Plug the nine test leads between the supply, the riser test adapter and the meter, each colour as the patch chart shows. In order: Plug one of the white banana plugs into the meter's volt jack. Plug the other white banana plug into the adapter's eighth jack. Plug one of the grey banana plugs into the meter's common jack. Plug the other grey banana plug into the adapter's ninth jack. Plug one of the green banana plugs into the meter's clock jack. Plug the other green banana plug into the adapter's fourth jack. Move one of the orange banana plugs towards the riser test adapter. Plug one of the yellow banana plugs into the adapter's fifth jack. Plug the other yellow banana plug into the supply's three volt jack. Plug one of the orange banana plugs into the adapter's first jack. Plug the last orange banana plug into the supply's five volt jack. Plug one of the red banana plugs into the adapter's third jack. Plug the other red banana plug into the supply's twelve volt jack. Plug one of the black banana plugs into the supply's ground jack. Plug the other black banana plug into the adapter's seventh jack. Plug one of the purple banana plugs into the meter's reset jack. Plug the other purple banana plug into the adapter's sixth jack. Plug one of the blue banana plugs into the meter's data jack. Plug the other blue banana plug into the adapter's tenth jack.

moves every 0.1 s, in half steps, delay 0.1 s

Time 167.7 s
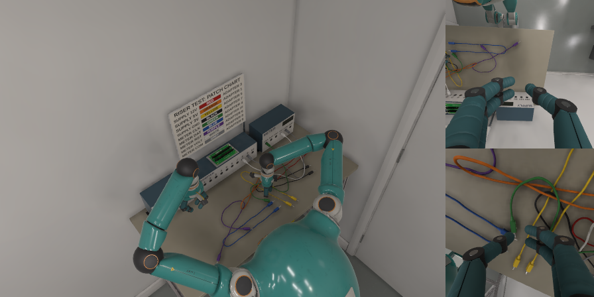C547 R527847489503600499524500597016t500483645i512516647m488516646e597778505 L451767422496600505421500439016t500518646i512484646m488484646e420744362

hold
R489500494502496507500
R480504490502494514500
R482512487503494515500
R491522488503496512500
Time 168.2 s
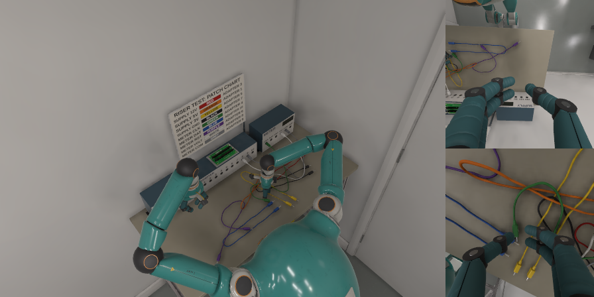C547 R524848488498600500521500598016t500483645i512516647m488516646e597778505 L451767422496600505421500439016t500518646i512484646m488484646e420744362

R502528491501496508500
R512530494
R514528498
R510522500
R506518499
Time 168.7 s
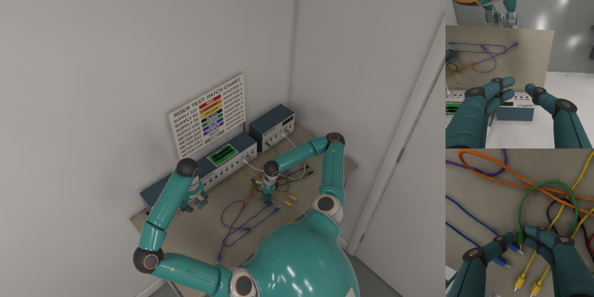C547 R525856486491600501519500598016t500483645i512516647m488516646e600782505 L451767422496600505421500439016t500518646i512484646m488484646e420744362

R503514500
hold
Rm500501501
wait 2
Rt500505500i500495500m500497501
hold
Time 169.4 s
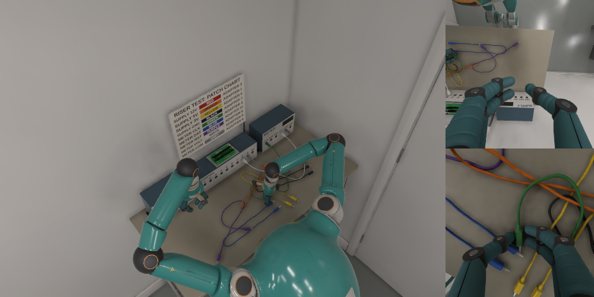C547 R526857486491600502519500598016t500483645i512516647m488516646e600783505 L451767422496600505421500439016t500518646i512484646m488484646e420744362

Rt500505500i500494500m500496501
Rt500501500i500499500m500495500
Rm500495500
Rt500501499i500498499m500499500
Rt500512495i500489496m500494497
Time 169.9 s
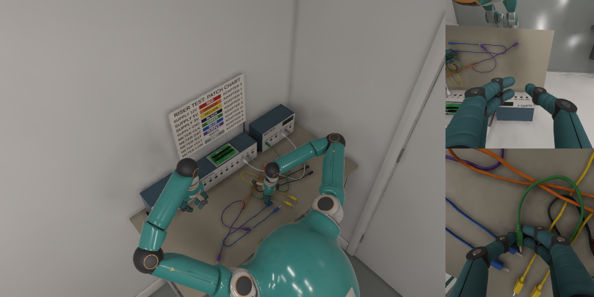C547 R526857486491600502519500598010t500486646i512513647m488513647e600782505 L451767422496600505421500439016t500518646i512484646m488484646e420744362

Rt500522489i500482492m500486494
Rt500528484i500477489m500479490
hold
hold
Rt500525486
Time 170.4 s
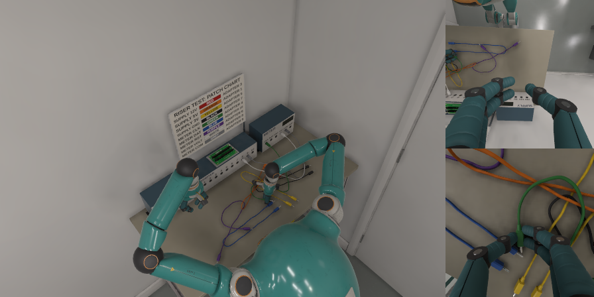C547 R526857486491600502519500598006t500489644i512511647m488512646e600783505 L451767422496600505421500439016t500518646i512484646m488484646e420744362

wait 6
R493492500
R478470503i500477488
R468442506
R468420506e478462499
R471416505500490500500
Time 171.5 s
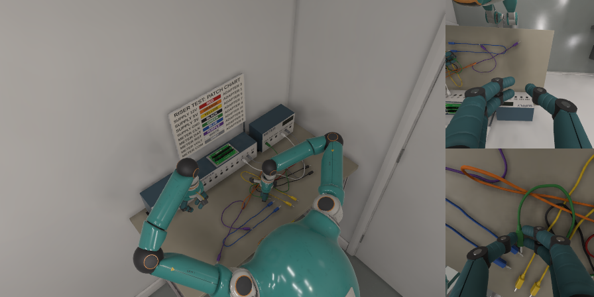C547 R522851486491600502519500598006t500489645i512511647m488512646e597781506 L451767422496600505421500439016t500518646i512484646m488484646e420744362

R470426510501472498500
R472452514500456497500
R469478517500446497500
R469496517500442497500
R469502517502442497500
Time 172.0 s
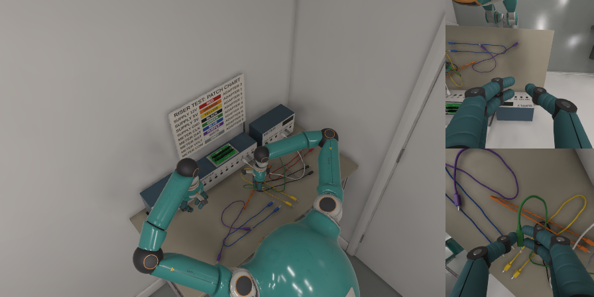C547 R513835490493600498483500599006t500489645i512511647m488512646e589776506 L451767422496600505421500439016t500518646i512484646m488484646e420744362

R469502517502440497500
R469500517501440498500
R469500517501440498500e466500502
R469502517504440498500e462502501
R469502517504440498500e466508502
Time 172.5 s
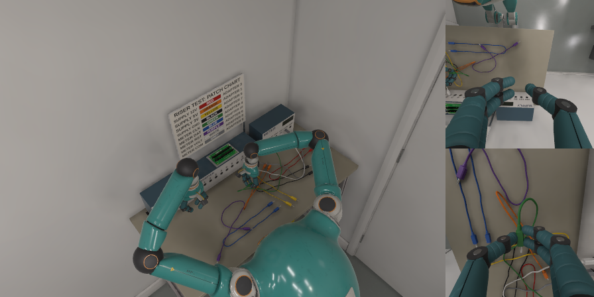C547 R504835495497600496433501574006t500489645i512511647m488512646e579778508 L451767422496600505421500439016t500518646i512484646m488484646e420744362

R469500517503440500500e464508501
R471502515503440500500e467508500
R471500515504440498500e466508499
R469498517506440499500e467504497
R469500517504440501500
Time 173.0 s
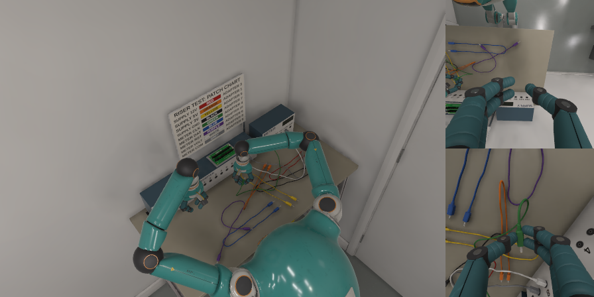C547 R496835499500600498403500526006t500489645i512511647m488512646e569780507 L451767422496600505421500439016t500518646i512484646m488484646e421744362

R471502515503440500500
R469502517503442500500
R469500517504442501500
R471500515504440501500
R471504518504442501500
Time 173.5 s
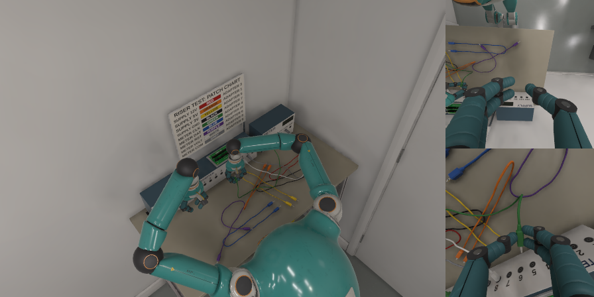C547 R488835504500600501404500470006t500489645i512511647m488512646e561782506 L451767422496600505421500439016t500518646i512484646m488484646e420744362

R469512521503446502500e474504495
R469522524502460501500
R474530528502480501500
R479534524
R485528519
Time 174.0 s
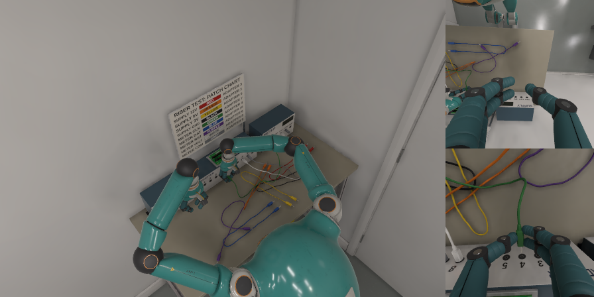C547 R480841510498600502421500439006t500489645i512511647m488512646e555785505 L451767422496600505421500439016t500518646i512484646m488484646e420744362

R490516513
R495506506
hold
hold
R501500498500498500500
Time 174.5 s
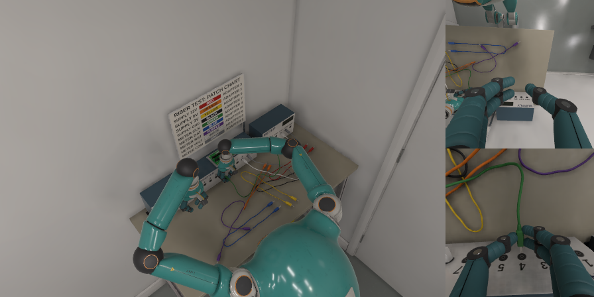C547 R478844513498600502421500439006t500489645i512511647m488512646e553787505 L451767422496600505421500439016t500518646i512484646m488484646e420744362

hold
R500500500
hold
hold
R496502502498504499500
